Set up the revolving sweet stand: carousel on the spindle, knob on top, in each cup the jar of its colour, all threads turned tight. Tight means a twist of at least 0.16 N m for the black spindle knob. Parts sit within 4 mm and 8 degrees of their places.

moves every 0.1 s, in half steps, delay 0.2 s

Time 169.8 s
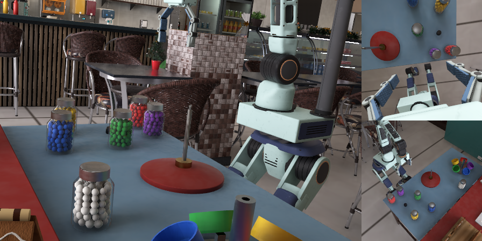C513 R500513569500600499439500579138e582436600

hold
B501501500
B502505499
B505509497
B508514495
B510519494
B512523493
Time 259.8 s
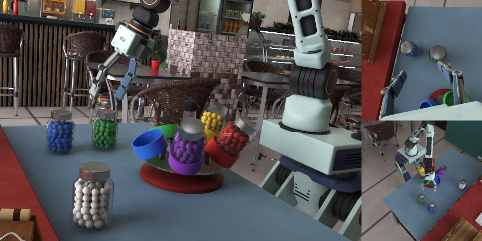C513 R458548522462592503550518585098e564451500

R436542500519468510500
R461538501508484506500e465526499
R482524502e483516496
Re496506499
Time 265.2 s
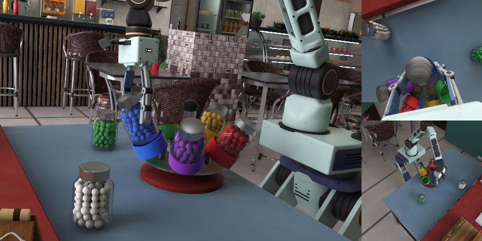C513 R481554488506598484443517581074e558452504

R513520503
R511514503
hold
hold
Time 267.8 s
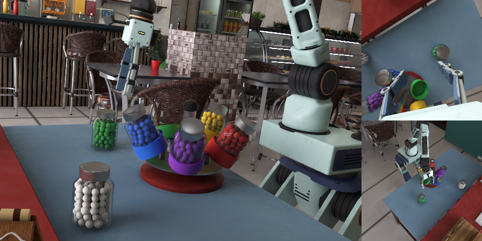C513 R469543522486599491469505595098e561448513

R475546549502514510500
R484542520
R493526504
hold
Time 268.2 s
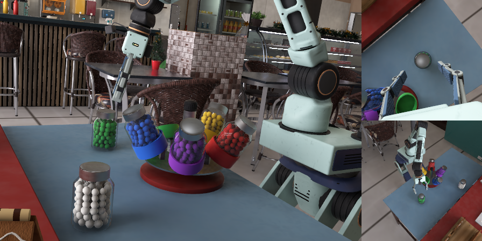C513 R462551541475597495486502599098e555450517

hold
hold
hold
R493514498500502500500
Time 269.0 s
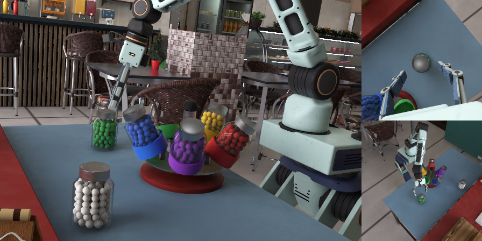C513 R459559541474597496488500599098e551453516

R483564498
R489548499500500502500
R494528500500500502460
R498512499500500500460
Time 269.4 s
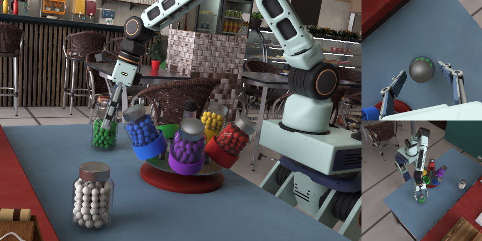C513 R455574541474597496488501599098e542460515

R500504498500500500460
R500502500500500500460
R500500500500500500460
R500500498500500500490
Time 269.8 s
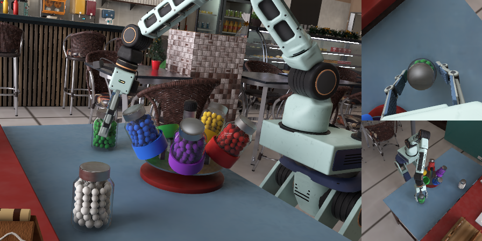C513 R454578541474596496487500599087e540462515

R500500500500500500490
R500500500500500500490
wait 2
R500478500
R504452499498502499500
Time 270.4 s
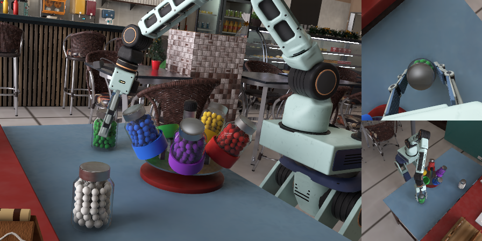C513 R454578541474596497488500599075e540462515

R519424495493506496500
R537414491487510491500
R552424487484516485500
R562442484481520482500
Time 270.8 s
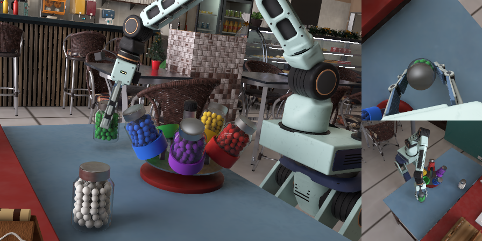C513 R456569540475597495490503599075e544458515

R565458482481520480500
R565462482479520481500
R567464481480520478500
R568464483482520476500
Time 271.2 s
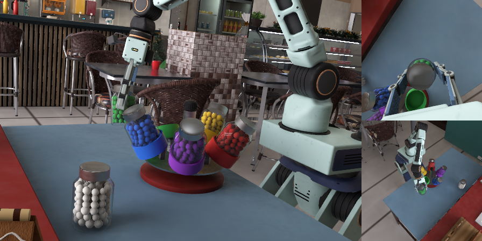C513 R469556537486598484504517599075e553451518

R567468481482520476500e520486505
R567474479482520478500
R552496479488512484500
R536516479494506491500
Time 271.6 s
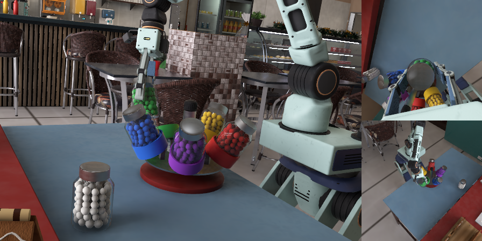C513 R484548533498596471523528593075e559447520

R517516487499502494500
R505504497
hold
hold
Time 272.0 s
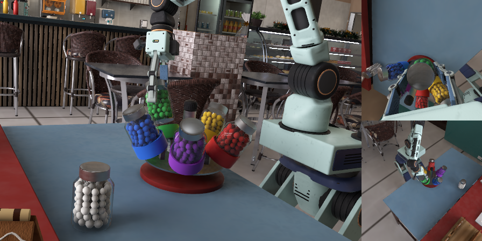C513 R492550528504594466531532590075e561445521

hold
R503506497
R506514492500500502500
R510522489
R511528487
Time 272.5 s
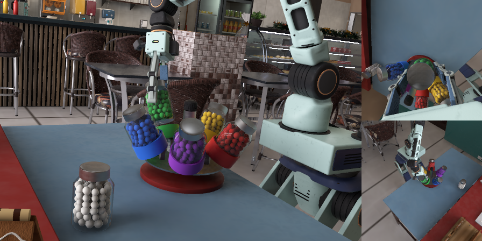C513 R492551528504594466531531590075e561446520

R511530485
R511528485
R510520489
R506514492
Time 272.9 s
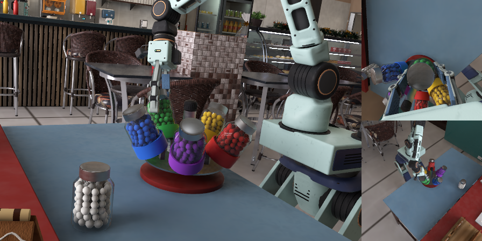C513 R494557525504594466531531590075e561446520

R503506497
hold
hold
hold
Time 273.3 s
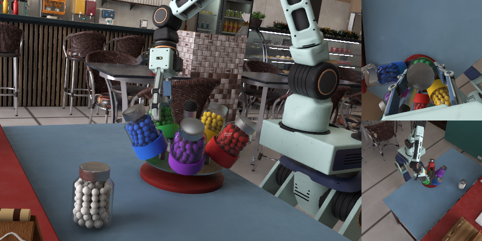C513 R495561524504594466531531590075e560446519

R500500500500500500517
hold
hold
hold
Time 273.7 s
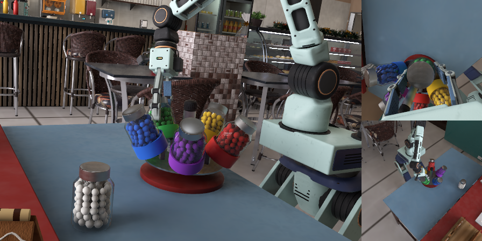C513 R496561524504594466531531590078e560446519

hold
hold
R498482507
R494460516
R488438526
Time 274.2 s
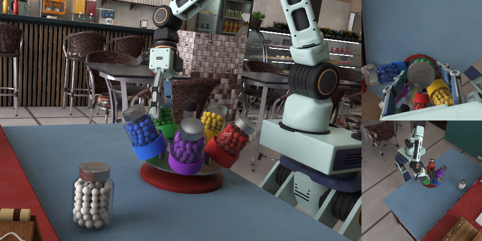C513 R496561524504594466531531590092e560446519

R489426532502500500540
R504422540506500500540
R522426548513500501540
R544440553517500502540
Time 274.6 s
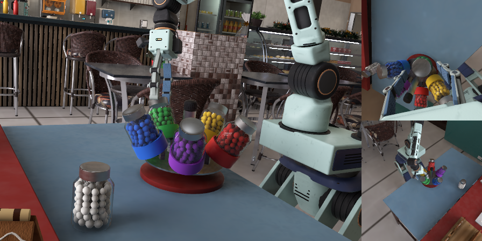C513 R494546530503594467531530590093e564444522

R560454557521500503500
R566462558521500503500
R566462558521500503500
R564464558523500500500
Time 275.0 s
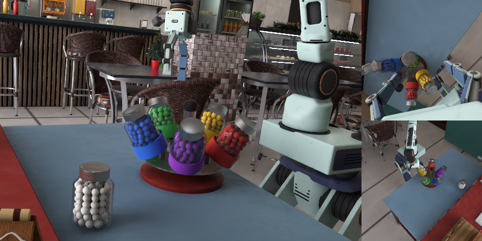C513 R505534542501598480530518593132e580438528

R562466557521500501500
R548474544517500502500e570504559
R535482532513500501500e548506544
R516492515e519504518
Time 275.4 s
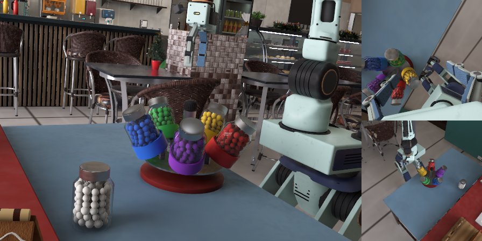C513 R518526554499600495531505595137e601435542

hold
R500500500501500498500
hold
hold
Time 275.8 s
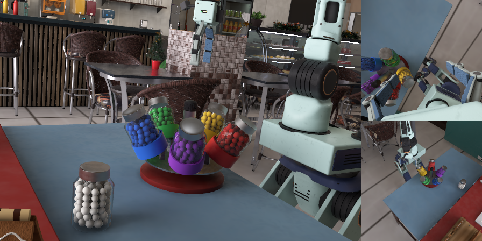C513 R521525557498600499531501595137e608436548

hold
hold
hold
hold
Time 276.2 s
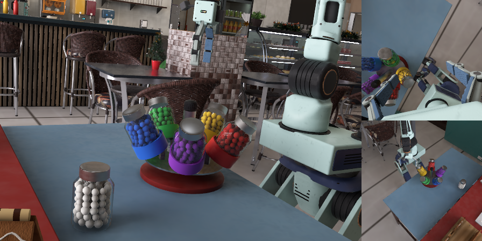C513 R521525557499600500531500595137e607436547

hold
hold
hold
hold
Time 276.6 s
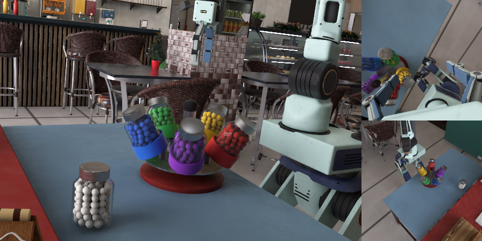C513 R521525557499600500531500595137e607436547

done
